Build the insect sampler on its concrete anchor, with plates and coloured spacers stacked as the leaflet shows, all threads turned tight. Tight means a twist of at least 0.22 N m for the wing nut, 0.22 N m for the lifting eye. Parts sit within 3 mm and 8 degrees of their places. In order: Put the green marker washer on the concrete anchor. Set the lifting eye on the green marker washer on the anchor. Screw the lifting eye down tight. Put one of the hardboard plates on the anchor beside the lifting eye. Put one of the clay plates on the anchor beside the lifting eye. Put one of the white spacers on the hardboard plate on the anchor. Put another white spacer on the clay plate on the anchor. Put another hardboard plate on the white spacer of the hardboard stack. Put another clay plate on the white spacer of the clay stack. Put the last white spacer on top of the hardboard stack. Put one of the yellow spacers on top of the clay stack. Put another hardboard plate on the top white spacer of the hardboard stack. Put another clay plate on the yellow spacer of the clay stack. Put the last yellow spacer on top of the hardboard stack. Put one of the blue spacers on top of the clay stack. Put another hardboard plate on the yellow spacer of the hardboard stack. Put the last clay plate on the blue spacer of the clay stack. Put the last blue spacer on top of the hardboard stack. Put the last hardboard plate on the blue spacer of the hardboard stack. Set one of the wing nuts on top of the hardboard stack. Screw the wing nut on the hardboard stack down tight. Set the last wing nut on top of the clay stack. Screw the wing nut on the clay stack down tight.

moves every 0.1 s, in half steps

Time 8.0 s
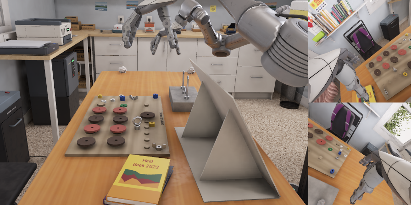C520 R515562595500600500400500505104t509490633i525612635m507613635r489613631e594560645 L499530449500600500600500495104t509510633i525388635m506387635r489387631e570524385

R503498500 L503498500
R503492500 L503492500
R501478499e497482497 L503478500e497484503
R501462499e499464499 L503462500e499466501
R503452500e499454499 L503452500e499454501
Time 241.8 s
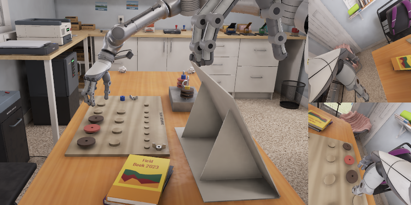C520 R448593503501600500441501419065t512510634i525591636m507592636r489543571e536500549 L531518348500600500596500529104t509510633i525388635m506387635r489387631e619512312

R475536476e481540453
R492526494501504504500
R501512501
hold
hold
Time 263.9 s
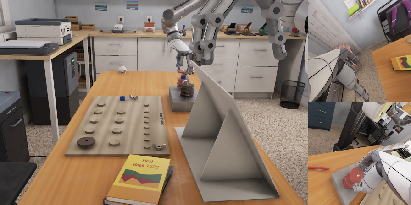C520 R536581583500600500553500415050t513518634i525584635m507583635r489547560e591483599 L531518348500600500596500529104t509510633i525388635m506387635r489387631e619512312

R501514499t501515498
R503512500t501515498
R503508500t501511499i500495500m500494499
R503508500t500504500i500498500m500498500
Rt500499500i500501500m500501500
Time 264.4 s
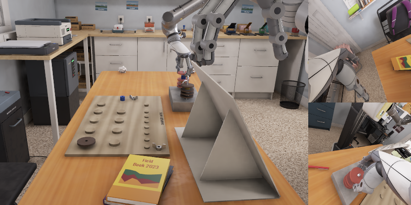C520 R536584583500600500553500415050t513517634i526584635m507583635r489547560e589484598 L531518348500600500596500529104t509510633i525388635m506387635r489387631e619512312

hold
Rt500499500i500502500m500502500
Rt500497500i500503500m500503500r500499501
Rt499496500i500504500m500504500
Rt499495500i500504500m500505500r500498505
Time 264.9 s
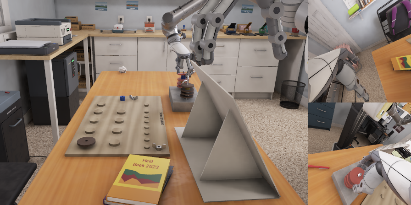C520 R536584584500600500553500415057t513514634i526588635m507587635r489546561e589484598 L531518348500600500596500529104t509510633i525388635m506387635r489387631e619512312

Ri500502500r500499506
Rt500499500r500499506
R501494499r500499506
R503480497
R501462499
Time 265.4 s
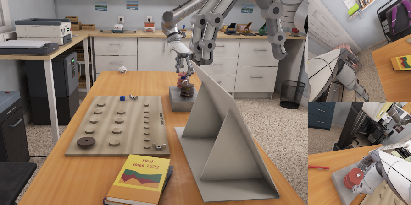C520 R536582584500600500553500415061t512512634i526589635m507590635r489544570e590483599 L531518348500600500596500529104t509510633i525388635m506387635r489387631e619512312

R494440497500504500500r500500501
R480424494500510500500t500502500i500498500m500499500
R458434487500522500500t501505500i500494500m500495500
R437454485500532500500t501508500i500491500m500492500
R426476481500536500500t502510500i500490500m500490500
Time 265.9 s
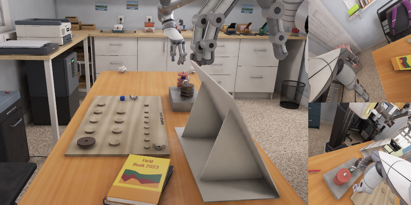C520 R526567581500600500537500407048t513518634i526582635m507584635r489544571e591481598 L531518348500600500596500529104t509510633i525388635m506387635r489387631e619512312

R424488480500538500500t502511500i500489500m500489500
R424494480499538501500t500501500i500499500m500499500e454508483
R426498481500538503500t500506499i500497500m500497500r500500499
R426502481500536503500t500499500r500500501
R426510481501536501500t501504500i500496500m500495500
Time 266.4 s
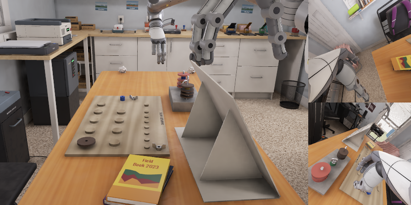C520 R508567577501600500508500400034t515526634i526575635m507577635r489544571e581484594 L531518348500600500596500529104t509510633i525388635m506387635r489387631e619512312

R426518481501538501500t500501500i500499500m500499500r500500501
R426526481501538501500t501508498i500497499m500497499r500500498
R426534481500538503500t500501500i500499500m500499500r501500500
R424540480501538504500t500502500i500499500m500498500r501500500
R424548480501538504500t499497501i500501501m500500501r500500501
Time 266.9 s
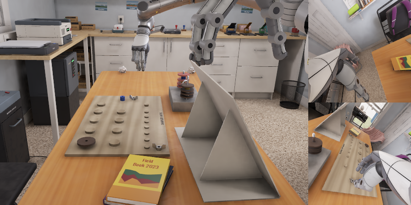C520 R486576572501600500471500404027t515529634i526573635m507573635r490544571e569490589 L531518348500600500596500529104t509510633i525388635m506387635r489387631e619512312

R426554481501538501500t500501500i500499500m500499500
R426556481501538501500t500499500i500501500m500500501e456554470
R429558482503536503500e461562473
R437558485501532504500i500501500
R447556487501528504500m500500499
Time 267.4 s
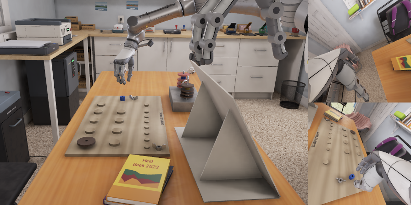C520 R467591567501600499443500418029t515528634i526573635m507573636r489544571e557503581 L531518348500600500596500529104t509510633i525388635m506387635r489387631e620512312

R468548492501518504500
R487536495e488536487
R500516500501502501500e497526497 Le493504504
hold
hold
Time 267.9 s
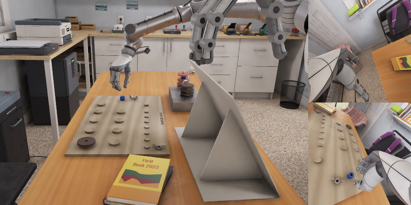C520 R464597567501600500438500421029t515528634i526573635m507573635r489544571e555510578 L531518348500600500596500529104t509510633i525388635m506387635r489387631e619512312

R503500497
hold
hold
hold
R505506493
R506516486
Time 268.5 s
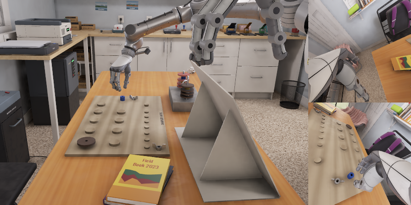C520 R464598566500600500438500421029t515528634i526573635m507573635r489544571e555510578 L531518348500600500596500529104t509510633i525388635m506387635r489387631e619512312

R508526482
R506530483
R505530487
R503526492
R504520496
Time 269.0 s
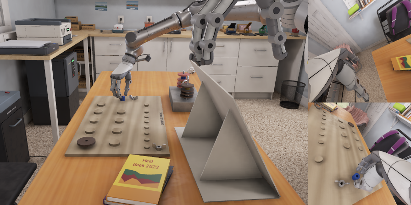C520 R465606563501600500438500421029t515528634i526573635m507573635r489544571e554515577 L531518348500600500596500529104t509510633i525388635m506387635r489387631e619512312

R504514499
R503508500
hold
hold
Ri500499500m500499500
Rt500503500i500496500m500496500
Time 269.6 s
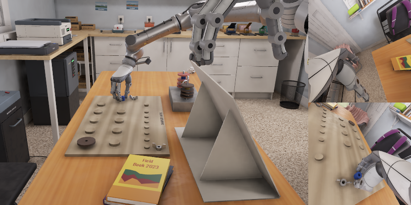C520 R465609563500600500438500421028t515528634i526573635m507572635r489544571e554517576 L531518348500600500596500529104t509510633i525388635m506387635r489387631e619512312

Ri500496500
Ri500496500m500496500
Rt500503500i500495500m500496500
Rm500496500
Rt500503500i500495500m500496500
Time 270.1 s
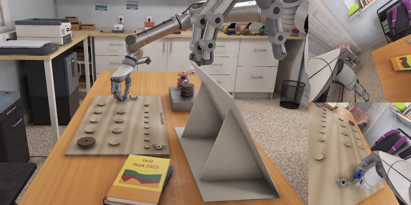C520 R465609563500600500438500421017t516533634i526566635m507566635r489544571e554517576 L531518348500600500596500529104t509510633i525388635m506387635r489387631e619512312

Rt500503500i500495500m500496500
Rt500498500i500497500m500495500
Rt500503499i499499499m500500499
Rt501508498i499498499m500499499r500500497
Rt501508498i499499499m500501499
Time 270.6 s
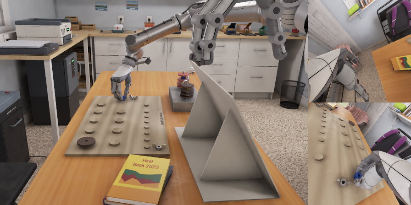C520 R465609563500600500438500421015t516533634i526565635m507564635r489544570e554517576 L531518348500600500596500529104t509510633i525388635m506387635r489387631e619512312

Rt500505499r500500497
Rt500503499i500497499m500498499r500500497
Rr500500497
Rr500501497
Rt500504499
Rr500501498
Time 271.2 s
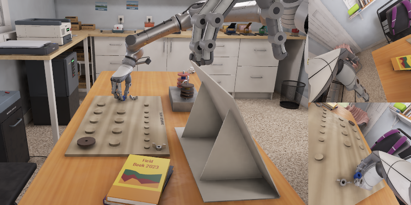C520 R465609563500600500438500421015t516533634i526564635m507564635r489545564e554517576 L531518348500600500596500529104t509510633i525388635m506387635r489387631e619512312

Rt500505499
R503496497t500505499
R502496496t500505499
Rt500505499i499497499
Rt500505499
Rt500505499r500500499
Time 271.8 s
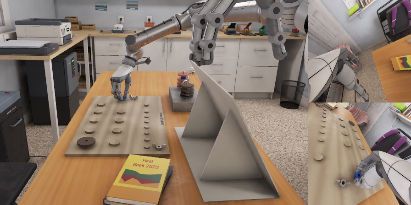C520 R465609562500600500438500421015t516533634i526564635m507564635r489545564e554516576 L531518348500600500596500529104t509510633i525388635m506387635r489387631e619512312

Rt500506499
R503490500t500506499r500501499
R503478500t500506499
R504458499t500506498e503474506
R509438498e509454513
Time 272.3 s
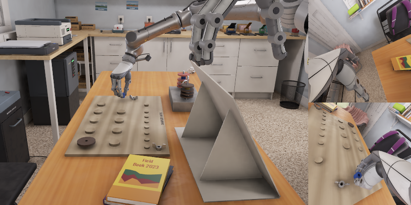C520 R465603563500600500438500421014t516534634i526565635m507564635r489546562e554513577 L531518348500600500596500529104t509510633i525388635m506387635r489387631e619512312

R524422494501496501500e522440526
R549418488500492500500e544434539
R569416483500490500500e555430545
R580418481499490499500t500505499i499496499r500500499e563430542
R582420479499488499500
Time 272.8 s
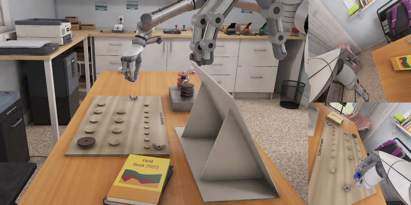C520 R479583559499600501444500417014t516534634i526565635m507564635r489546562e567495588 L531518348500600500596500529104t509510633i525388635m506387635r489387631e619512312

R584424479499488499500
R589430478499488499500
R593436477499486499500
R599448474499486499500
R603460473499484499500
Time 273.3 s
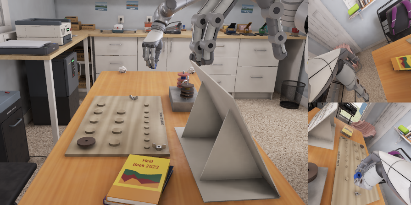C520 R503567553499600501454500411014t516534634i526564635m507564635r489546561e588482597 L531518348500600500596500529104t509510633i525388635m506387635r489387631e619512312

R606470473499484499500
R609482473499484496500
R607492475499484496500t500506499
R600498476499486499500t500506499
R582500479499488499500t500506499
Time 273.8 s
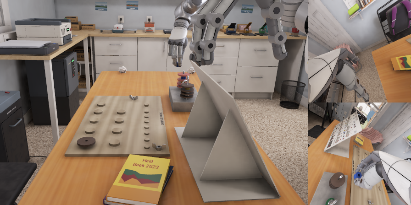C520 R529564547499600500466500406014t516534634i526564635m507564635r489546561e606475601 L531518348500600500596500529104t509510633i525388635m506387635r489387631e619513312

R557500485499492499500t500506499
R533500491500494497500t500506499
Rt500506498
Rt500506498
R503498500t500506498
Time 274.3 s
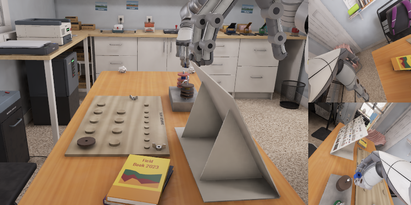C520 R535564546500600500469500405014t516534634i526565635m507564635r489546561e611473601 L531518348500600500596500529104t509510633i525388635m506387635r489387631e619513312

Rt500506499
Rt499505499
Rt499506499
Rt499506498
Rt499506498
